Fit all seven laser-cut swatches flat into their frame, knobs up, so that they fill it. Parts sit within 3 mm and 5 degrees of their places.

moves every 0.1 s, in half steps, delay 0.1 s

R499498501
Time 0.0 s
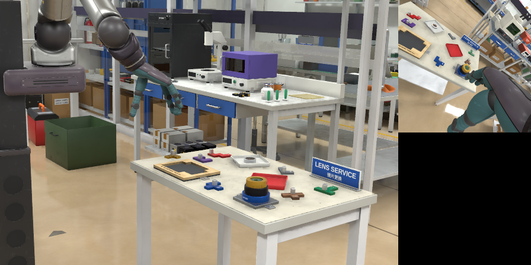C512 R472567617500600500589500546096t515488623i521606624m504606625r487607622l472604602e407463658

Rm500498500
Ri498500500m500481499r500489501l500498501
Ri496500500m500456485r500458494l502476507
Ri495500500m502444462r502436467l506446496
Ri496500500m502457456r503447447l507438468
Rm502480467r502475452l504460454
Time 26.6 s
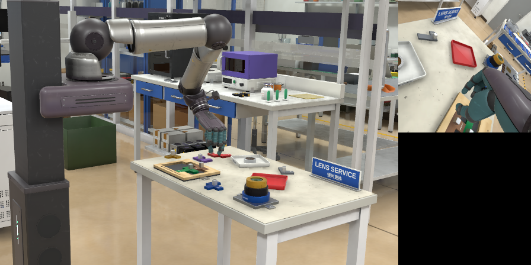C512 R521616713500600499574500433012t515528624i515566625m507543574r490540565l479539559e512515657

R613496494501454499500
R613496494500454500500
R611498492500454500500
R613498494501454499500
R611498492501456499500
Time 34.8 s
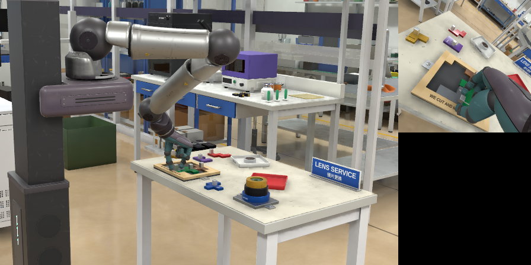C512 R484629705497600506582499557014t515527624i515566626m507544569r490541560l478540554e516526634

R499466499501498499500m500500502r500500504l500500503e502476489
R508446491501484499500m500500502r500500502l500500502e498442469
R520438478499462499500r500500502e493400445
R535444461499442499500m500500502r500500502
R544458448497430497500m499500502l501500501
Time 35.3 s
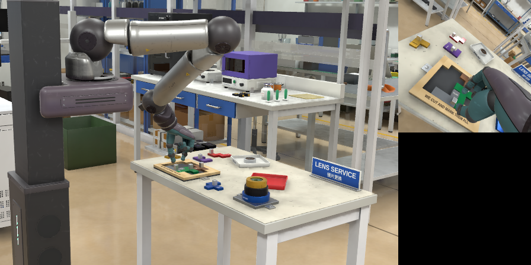C512 R487620702497600506571498570013t515528624i515566626m507544571r490540565l478539558e515512627

R549472439497424497500
R552484436497422497500m500500502l501500501
R553490435497422497500m500500502
R553496432499422499500
R553498432499422499500
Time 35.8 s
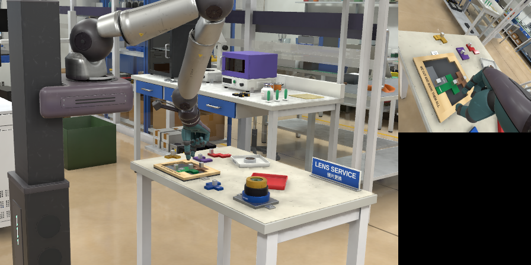C512 R497616691497600502529499596013t515528624i515566626m506544574r490540566l479539559e509496613

R553500432499422499500
R553502432498422496500e480530429
R551506433498422496500e489538447
R550512438500424497500e497542465
R548518441501430499500e503550479
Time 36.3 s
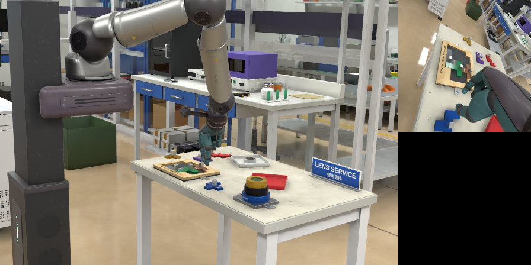C512 R510617676500600500467500595013t515528624i515566626m506544574r490540566l479539559e504500595

R538524451500446500500e507548490
R524530468500466500500
R510526482
hold
R499506499
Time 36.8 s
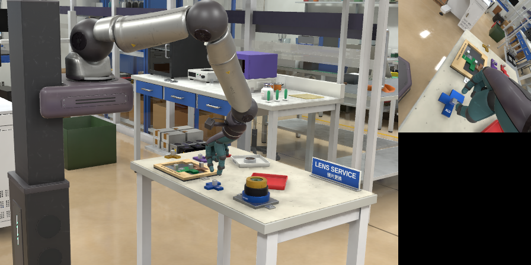C512 R516622669500600501445500583013t515528624i515566626m506544574r490540566l479539559e505508593

hold
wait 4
R496498502
hold
hold
hold
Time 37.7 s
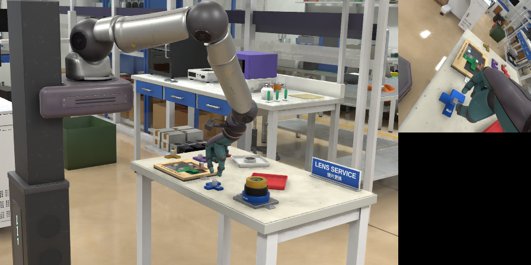C512 R515622669500600500445500584013t515528624i515566626m506544574r490540566l479539559e505508593

R497512497500498500500
R496524496i500498500
R496534496t501505499i501494498m500500499r500500499l500500499
R497534497t500504500i500494500m500500501r500499500l500500501
R497528500t500504500i500495500
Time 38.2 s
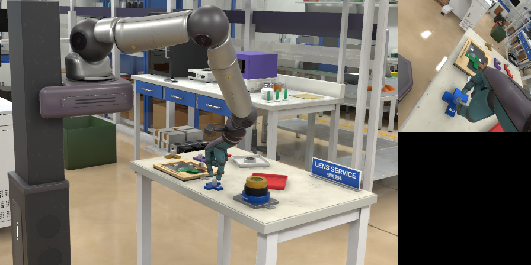C512 R515627669500600500444500583007t515531624i515562625m506544574r490540566l479539559e506512594

R499520501t500502501i500498501m500500501
Rt500503500i501495500
R497506500t500504500i501495500r500501500
Rt500505500i501494500
R499500499t500502499i500497499
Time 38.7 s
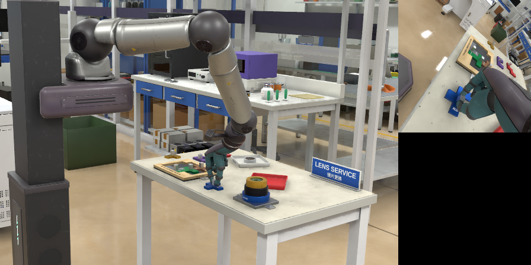C512 R515630669500600500444500583002t515533625i516558626m506544575r490540566l479539560e506514594

Rt501506498i501494497m500500498r500500498l500500498
Rt501507498i501493497m500500497r500500497
Rt501509498i501492498m500500497l501500497
Rt501508498m500500497r500500497
R497488500m500500497r500500497l501500498
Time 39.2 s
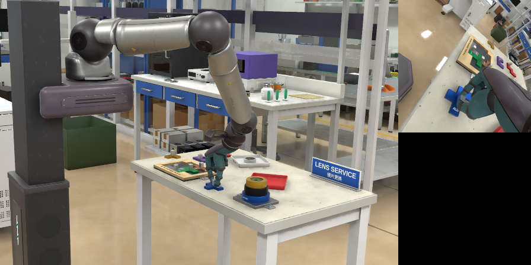C512 R515630669500600500444500583001t515534624i516557626m506544571r490540563l479540557e506514594

R497468500m500500497l500500498
R493448507500512500500m500500497r500500497l500500498
R486432522500532500500
R477432541500552500500m500500497r500501497l500501498
R466444559500566500500
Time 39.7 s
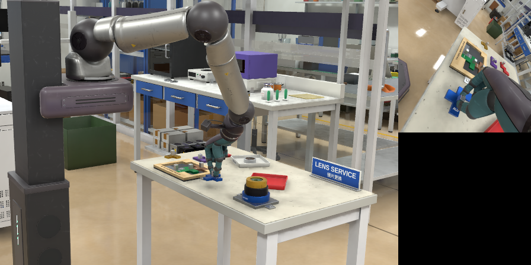C512 R514620672500600500457500590001t515534624i516557626m506544567r490540559l479540554e504505593

R459462570500572500500
R455476578503572500500m500501498r500501499l500501498
R455486580503572500500
R454492582503574500500
R455496580501574499500
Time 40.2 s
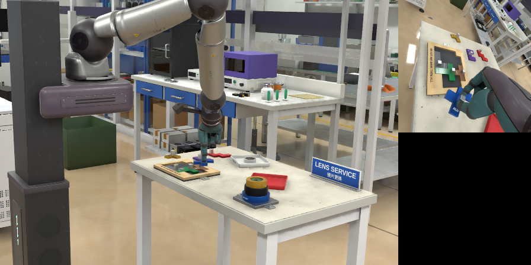C512 R505615688499600501508499600002t515534624i516557626m506545565r490542558l478541552e507494606

R455498580501574499500e527494626
R456500579500574497500e526512627
R455502578500574497500e523530630
R455506578500572497500
R455512578500572497500
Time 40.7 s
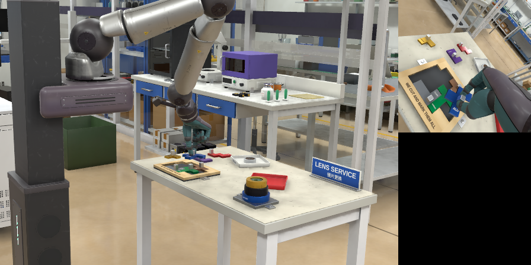C512 R497615703500600502554498584002t515534624i516557626m506545565r490542558l478541552e511494627

R459522570500566497500
R466538556500552497500
R478544537501534499500e501578571
R488542516500518500500e501562538
R495530506
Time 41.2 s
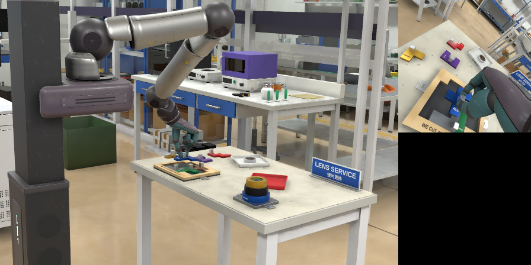C512 R490622716502600501582498557002t515534624i516557626m506545565r490542558l478541552e513508652

R499516499
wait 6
R500498497
hold
hold
R500502497503498497500
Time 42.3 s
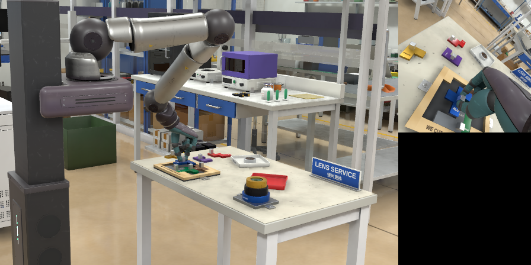C512 R490625716502600501583498556002t515534624i516557626m506545565r490542558l478541552e513513653

R501506496507496495500
R500508494510496495500
hold
R500506497
R499508499
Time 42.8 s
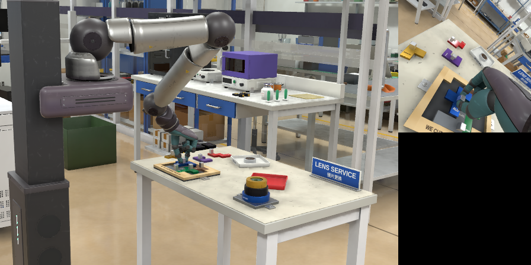C512 R490626716504600505582494557002t515534624i516557626m506545565r490542558l478541552e514515652

R500512497
R498510496
R501508496
R500506497
Rt500507498i501491497r499501500
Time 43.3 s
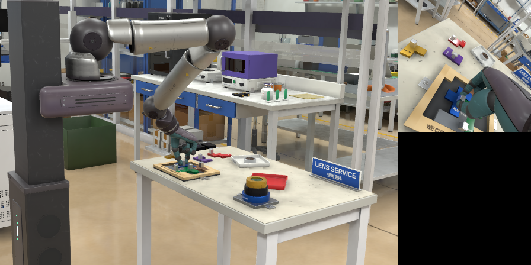C512 R490628716504600505582494557002t515534624i516557626m506545565r490542558l478541552e514517652

hold
hold
R499500499t500505499i501494498
R499502499t500502499i500498499
Rt500499500i500501500
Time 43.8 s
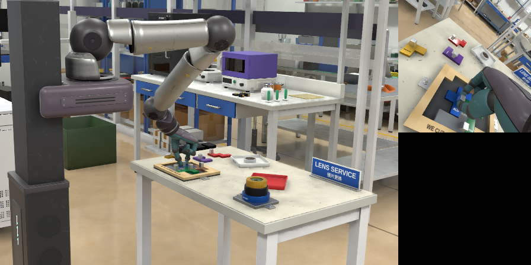C512 R490629716504600506582494557002t515534624i516557626m506545565r490542558l478541552e514517653

Rt500497500i499503500
Rt500495500i499505500
Rt500491500i499510499m500500502r500500502l500500502
Rt500490500i499508499m500499506r500498506l500500503
Rt501490501i500504500m500499505l500499503
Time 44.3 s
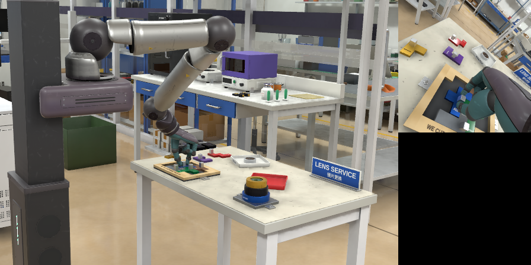C512 R490629716504600506582494557010t515530624i515564625m506545565r490542559l478541553e514518653

R498496496m500501504r500500504l501497504
R498480496m500500502r500500502l501498504
R501460501t500496500m500500502r500500502l501499504e498468493
R511438523499500499500t500503500m500500502l500500502e494444500
R523430550496500502500t500506500m500500502e489434509
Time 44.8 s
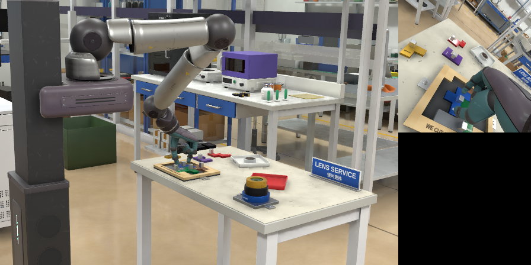C512 R490626716504600506582494557019t515521625i515566626m507544571r490541564l479539558e514515652

R537442581495498503500r500500501l500500501
R547462604496498504500
R552484613496498504500m500499501
R552498610496500504500e481502561
R544512595m500499501e483520558
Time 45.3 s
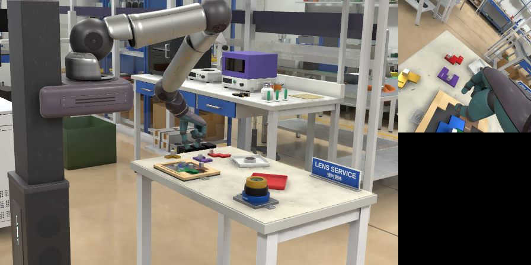C512 R499617734502600502581498558013t516527625i515566626m507544573r490541566l478539560e509505661

R535524574497500503500e488530546
R522530547e492532533
R513528522e497530519
R503518505
R501508499
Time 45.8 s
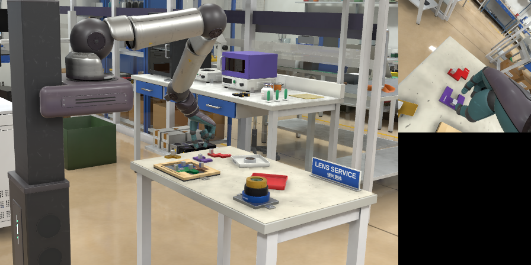C512 R505622747500600500581500558012t516527625i515566626m507543574r490541566l478539560e508510668

hold
hold
hold
R498502496
R497506495
R495514493500502500500
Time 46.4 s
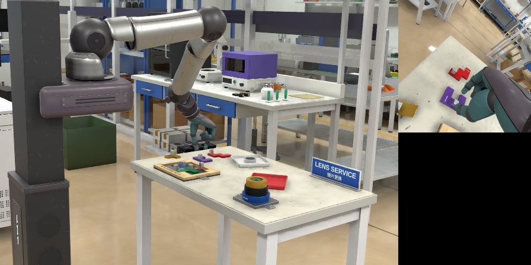C512 R505623747500600500581500558012t516527625i515566626m507543574r490541566l478539560e508511668

R495520493t500502499i500498499
R497528495i500498500
R498530496t499505500i500495500
R500528497
R501518499i500494500
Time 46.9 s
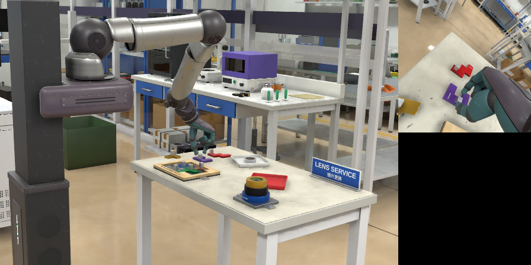C512 R504628746500600500582500558008t515530624i515563626m507543574r490541566l478539560e508515669

Rt500505500i501494500
R499504499t500505500i501494500
Rt500505500i501494500
Rt501504498i501495498
Rt501507497i501492496m500500497r500500497l501500497
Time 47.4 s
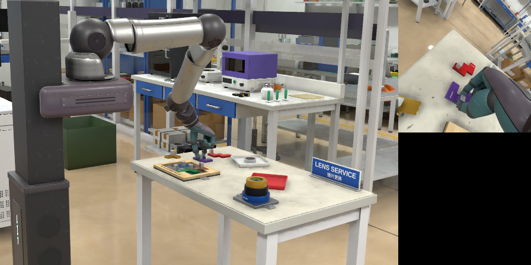C512 R505630746500600500582500558001t515534625i516558627m507543574r490541566l478539560e508516670

hold
Rt501510498i501491498m500500497r500500497
Rm500500497r500500497l501500497
R500486497m500500497
R498470496500498500500
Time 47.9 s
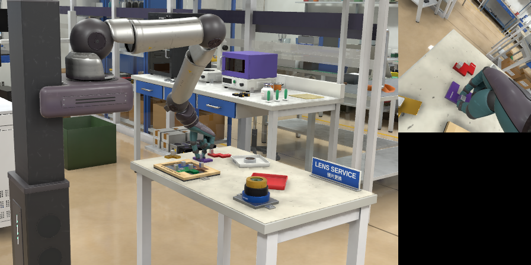C512 R504630746500600500582500558001t515535625i516557626m507543570r490541562l479539556e508516670

R498448490501486499500i502490496m500500497r500501497l500501498e507460474
R499434477501468499500
R499432459501450499500
R498444439500436500500i501491497m500501498r500501498l500501499
R497462425500430500500e513438407
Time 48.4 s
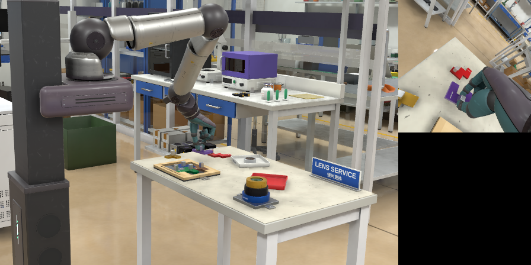C512 R504621744501600500572499569001t515534625i516557626m507543566r490541559l479540553e509507663

R495476418500428500500e513452402
R497486414500428500500e510464405
R494490414500428500500e506472409
R495494412500428500500e501476421
R494498414500428503500
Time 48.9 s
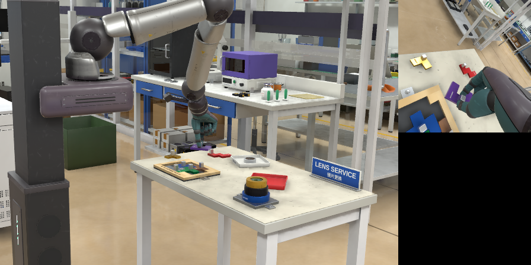C512 R504615726501600501524499597001t515535625i516557626m507544565r490542558l479541553e512496640

R497500414500428503500
R497504414500428503500
R497508414500428500500
R495512415500428500500
R496522424500434500500
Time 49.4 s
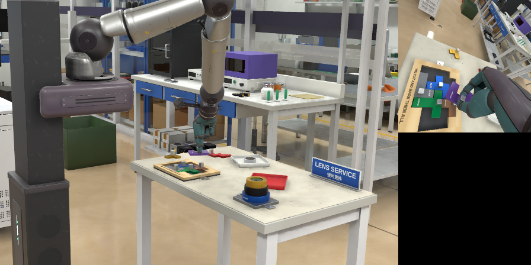C512 R503616708501600501472499596001t515535625i516557626m507544565r490542558l479541553e511494628

R495538439499448501500
R496546459499466501500e511538502
R497542479499482501500e510536509
R498530493e508526509
Re504516504
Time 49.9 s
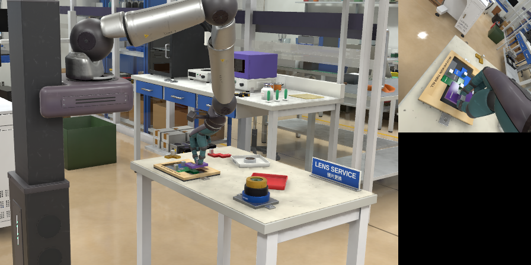C512 R502623698500600501445499583001t515535625i516557626m507544565r490542558l479541553e513500626

R499506499
hold
hold
hold
R499500501499500499500
R499504501496500496500
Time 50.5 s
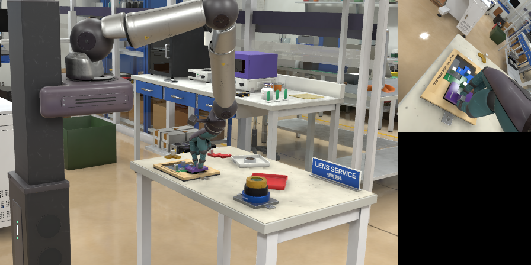C512 R502625698500600501444499583001t515535625i516557626m507544565r490542558l479541553e513502627

R499508501
R497510500494500497500
R499512499
R499512499
R499510499
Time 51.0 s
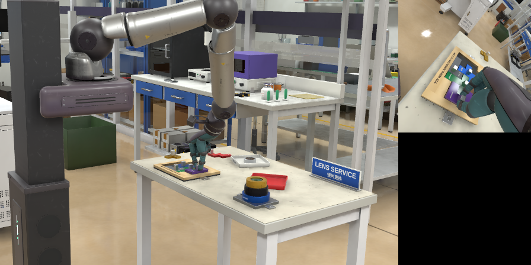C512 R502627698501600497444503583001t515535625i516557626m507544565r490542558l479541553e513502630

R499508499
hold
R499502499
hold
R499500499
hold
